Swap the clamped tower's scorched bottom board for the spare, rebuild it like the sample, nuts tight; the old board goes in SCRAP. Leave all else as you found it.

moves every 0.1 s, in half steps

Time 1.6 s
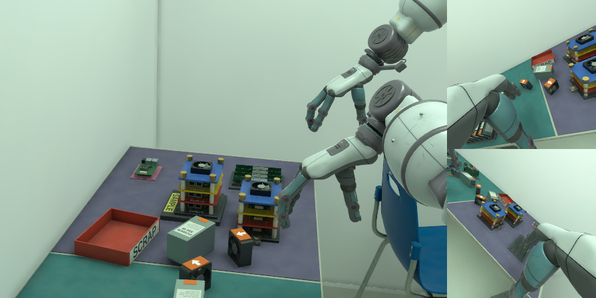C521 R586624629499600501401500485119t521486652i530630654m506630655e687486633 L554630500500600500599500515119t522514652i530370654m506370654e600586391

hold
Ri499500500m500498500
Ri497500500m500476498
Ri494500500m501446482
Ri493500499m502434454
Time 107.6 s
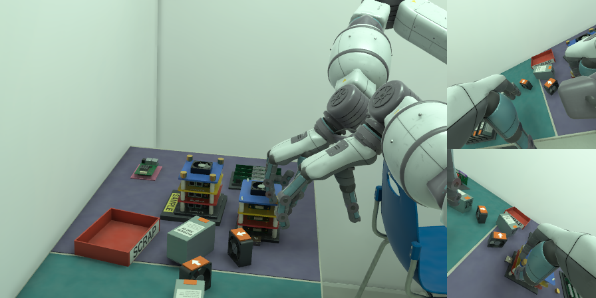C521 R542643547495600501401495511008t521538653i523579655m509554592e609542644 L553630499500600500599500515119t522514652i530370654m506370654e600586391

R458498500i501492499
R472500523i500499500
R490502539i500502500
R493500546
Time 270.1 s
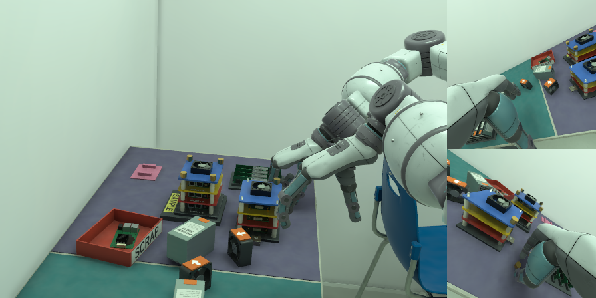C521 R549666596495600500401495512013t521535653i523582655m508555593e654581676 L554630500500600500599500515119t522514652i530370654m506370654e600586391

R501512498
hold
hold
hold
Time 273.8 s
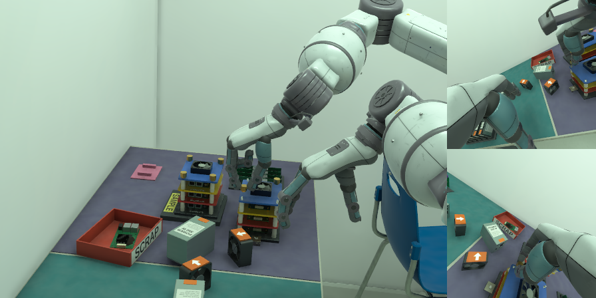C521 R519638554495600501401495512002t521542653i524573655m508555579e608554647 L554630500500600500599500515119t522514652i530370654m506370654e600586391

R494514492
R500508500
hold
hold
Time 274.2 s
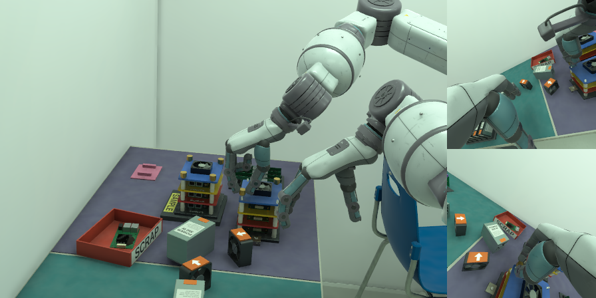C521 R518640554495600500401495512002t521542653i524573655m508555579e606555646 L554630500500600500599500515119t522514652i530370654m506370654e600586391

R500500500
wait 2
R501500498
R502500499
R502502499
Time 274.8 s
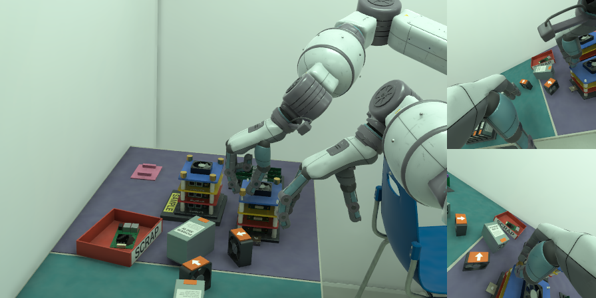C521 R519640554495600500401495512002t521542653i524573655m508555579e606555646 L554630500500600500599500515119t522514652i530370654m506370654e600586391

R501506498
R500508500
R500508500
R500506500
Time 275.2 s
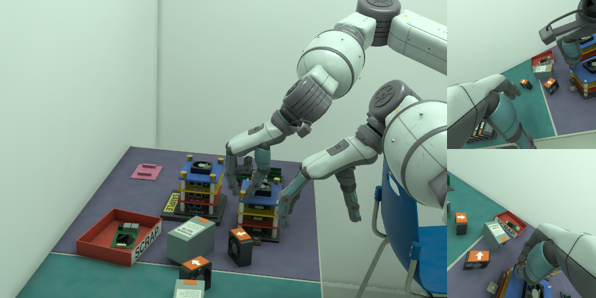C521 R519641554495600500401495512002t521542653i524573655m508555579e606555646 L554630500500600500599500515119t522514652i530370654m506370654e600586391

R500504500
hold
R500502500
hold
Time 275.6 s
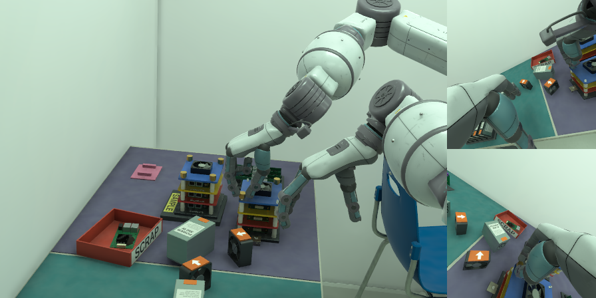C521 R519642554495600500401495512002t521542653i524573655m508555579e606555646 L554630500500600500599500515119t522514652i530370654m506370654e600586391

hold
R502500499500498500500t501505499i500495499
Rt500502500i500498500
R500498500t500499500i501500500
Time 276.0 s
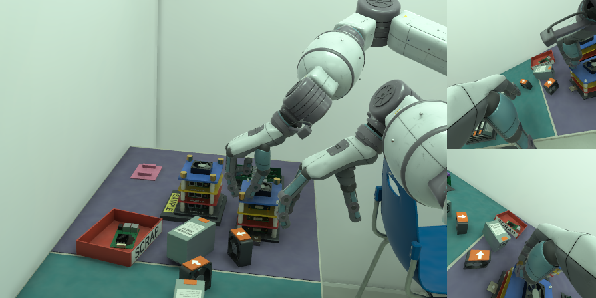C521 R519642554495600500401495511002t521542653i524575655m508555579e606555646 L554630500500600500599500515119t522514652i530370654m506370654e600586391

R499498502i500500499
R498500512t500498500
R497502524i499501500
R492504527500502500500t500498500i500502500
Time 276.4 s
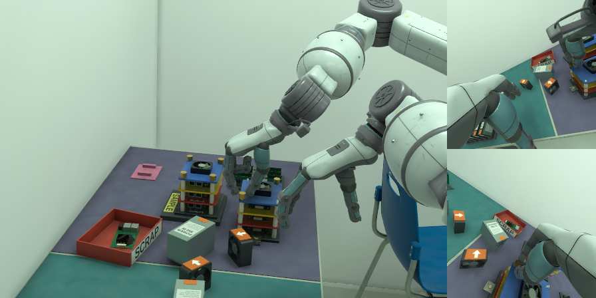C521 R518642557495600500401495511005t521540653i524575655m508555579e608556648 L554630500500600500599500515119t522514652i530370654m506370654e600586391

R489502517m500500502
R490500491i500502500
R493500469m500499508
R485500458m500499505
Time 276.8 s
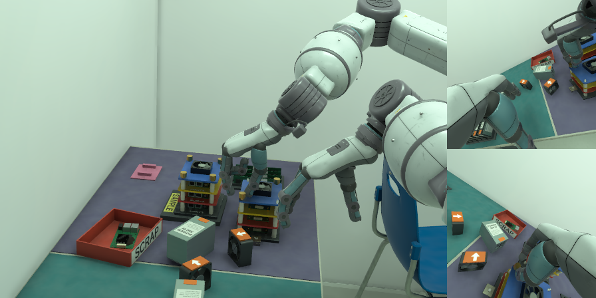C521 R516642554495600500401495512011t517535653i524577655m509554584e606555646 L554630500500600500599500515119t522514652i530370654m506370654e600586391

R483500457
R515500469t506507499m500500503e489498488
R551502490t504508499e512508514
R543500517t501502500m500501504
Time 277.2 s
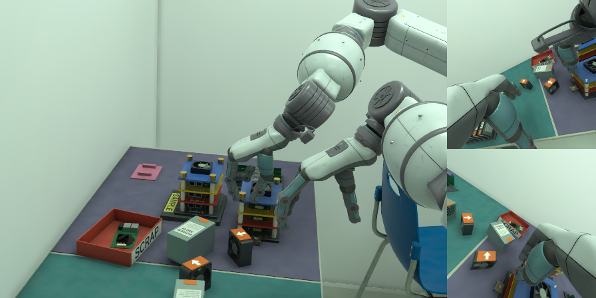C521 R521642549495600501401495511006t523539653i524578655m509554588e604555644 L553630499500600500599500515119t522514652i530370654m506370654e600586390

R513498533t499500500m500500503
R507502540m500500503
R510506543i499496499m500500503
R490504533i499491498
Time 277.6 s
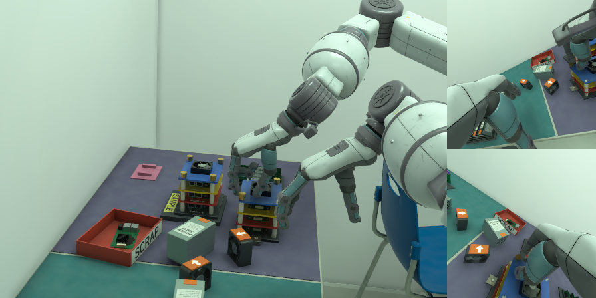C521 R522643557495600500401495511008t522539653i523581655m509554592e609556650 L553630500500600500599500515119t522514652i530370654m506370654e600586390

R462500516500500500500i500491498
R462498489i500497499
R479502467i500501500
R483500457
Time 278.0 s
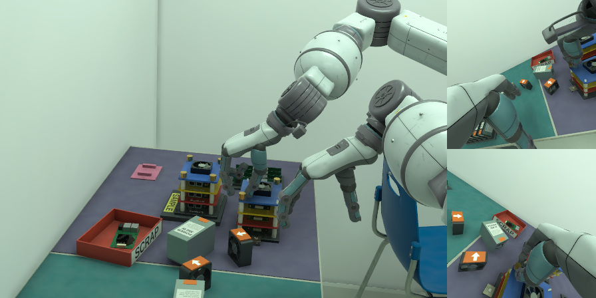C521 R516643554495600501401495511011t517534654i524577654m509555592e606555646 L554630500500600500599500515119t522514652i530370654m506370654e600586391

R483498459
R517498472t505507499e489500488
R551502490t503508499e512506514
R542502514t501502500e524510526
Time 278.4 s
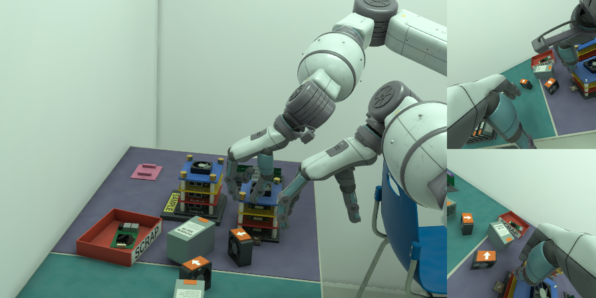C521 R521642550495600501401495511006t522539653i524577654m509555592e604555644 L553630499500600500599500515119t522514652i530370654m506370654e600586390

R513498533
R507502540t499499500
R512504543
R490504533i499492499
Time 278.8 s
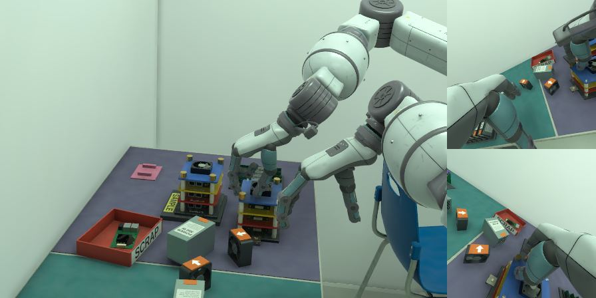C521 R522643556495600501401495511010t522539653i523584656m509555592e609556650 L553630499500600500599500515119t522514652i530370654m506370654e600586390

R460500515i500491499
R462498489i500497500
R481500467i500500499
R483500457i500502500
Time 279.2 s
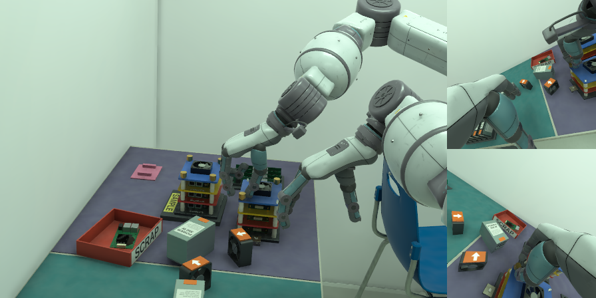C521 R516643554495600501401495511011t518534654i524576654m509555592e606555646 L554630500500600500599500515119t522514652i530370654m506370654e600586391

R483498459
R517498472t505508499e489498488
R551502490t503509499e512506514
R542502514t501503500e524508526
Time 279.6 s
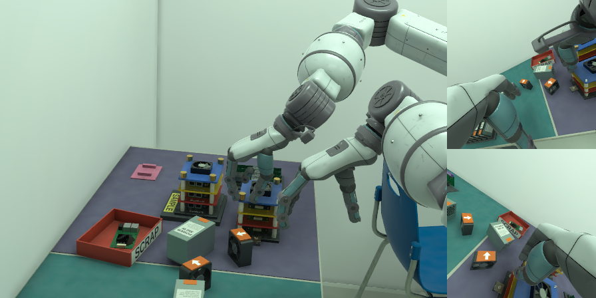C521 R521643550495600501401495511006t522540653i524578655m509555592e604554644 L553630499500600500599500515119t522514652i530370654m506370654e600586391

R513498533t499500500e526506526
R507500540t499498500e529510529
R517504543i499495499e534510533
R519502527i500491498e523506521
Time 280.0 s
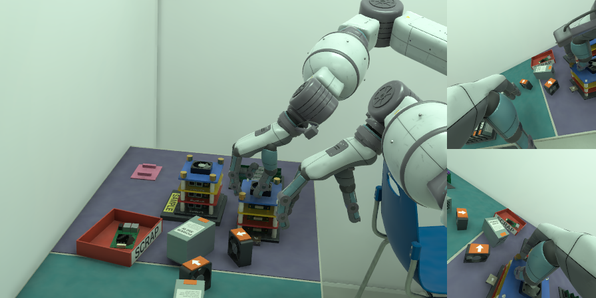C521 R523643557495600500401495511009t521538653i523581656m509555592e610556650 L553630500500600500599500515119t522514652i530370654m506370654e600586390

Ri501491498e508506509
hold
Ri500501500
hold
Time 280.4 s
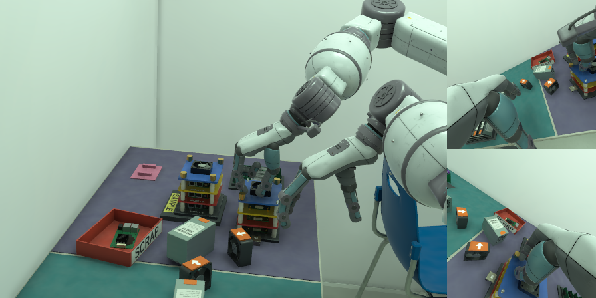C521 R524642557495600501401495511006t522538653i524576654m509555592e611557651 L554630500500600500599500515119t522514652i530370654m506370654e600586391

Ri500502501
R484500504
R457500506i500502501
R451502498
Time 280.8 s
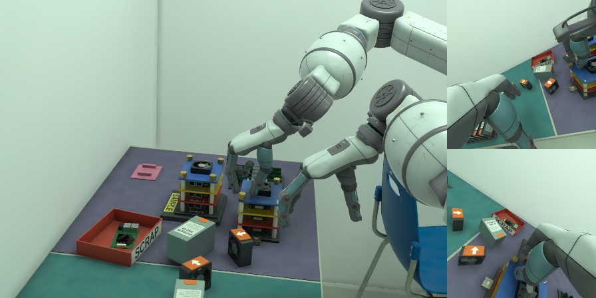C521 R518642558495600501401495511008t522538653i524578655m509555592e609556650 L554630500500600500599500515119t522514652i530370654m506370654e600586391

R471502477i499500500
R486500462i500499500
R482498457
R499498462t505506500
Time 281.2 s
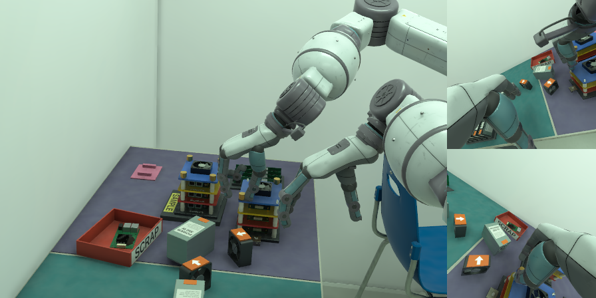C521 R515642552495600500401495511015t518530654i524578655m509555592e603554643 L554629500500600500599500515119t522514652i530370654m506370654e600586391

R538500478t506510499
R551502505t502506499
R525500528t500501500
R508500538t499499500
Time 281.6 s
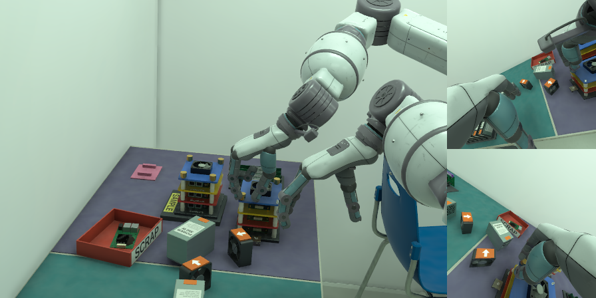C521 R521642552494600500401494511008t522540653i524581656m509555592e605554645 L554630499500600500599500515119t522514652i530370654m506370654e600586390

R512502543e533514535
R504502537i499493498e526514526
R472500523i500491498e501504502
R458498502e482500484
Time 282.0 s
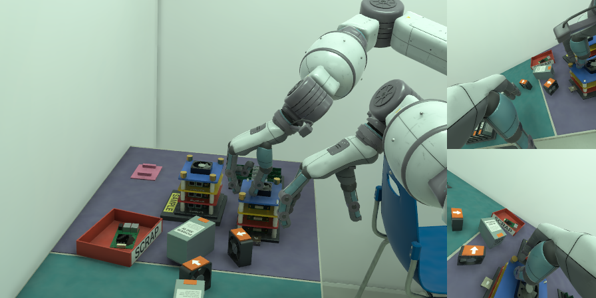C521 R519642559495600500401495511007t522538653i524577655m509555592e609556650 L554629500500600500599500515119t522514652i530370654m506370654e600586391

R472500475t499500500i500500499
R485502460i500501500
R482500457
R498500464t505505499i500501501
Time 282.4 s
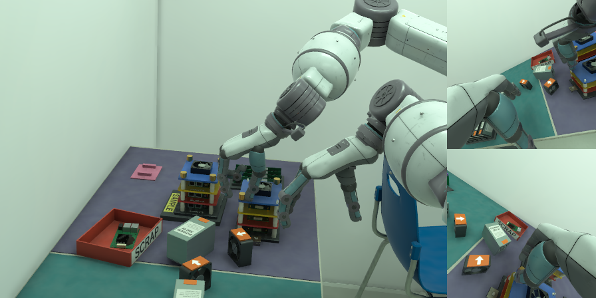C521 R515642551495600500401495511013t519532654i524577655m509555592e603555643 L554630500500600500599500515119t522514652i530370654m506370654e600586391

R537500480t506510498
R549500502t502505499
R526498526t500501500
R508500538
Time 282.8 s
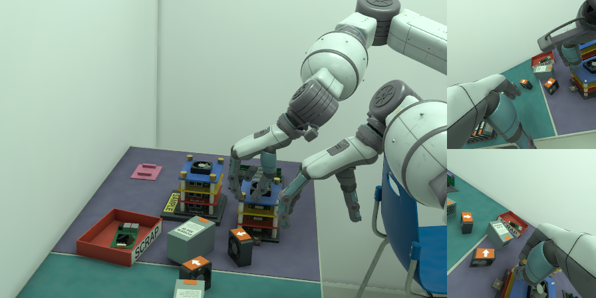C521 R521642552494600500401494511008t522539653i524581656m509555592e605554645 L554630499500600500599500515119t522514652i530370654m506370654e600586390

R512504543t499499500
R503506538i499493498
R472502525i500491498
R458498502e482502484
